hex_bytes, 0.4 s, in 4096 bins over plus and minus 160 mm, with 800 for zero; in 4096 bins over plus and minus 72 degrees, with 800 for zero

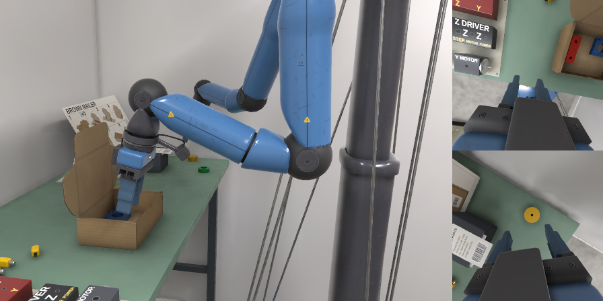R -122 368 1671, -19 93 31, 85 0 52, 70. L -193 317 799, -21 98 3, 13 0 99, 35. Base. Camera 478, 1 24 97, 100 -3 0

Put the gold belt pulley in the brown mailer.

7D6881A2A80180B807402800800800800800800A18800800800
